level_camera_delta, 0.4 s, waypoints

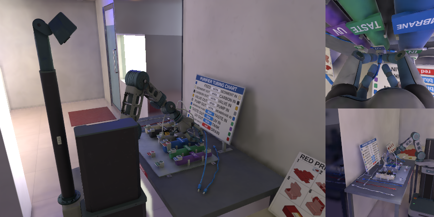R 205 622 1299, 70 72 -4, 45 -39 80, 24, tips 0 -22 157, 21 0 157, 0 22 157, -22 0 157. Base. Camera 728, -1 32 95, 100 2 0

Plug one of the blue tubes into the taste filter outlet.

R508496501510500511499t500500500i500500500m500500500 B500500500
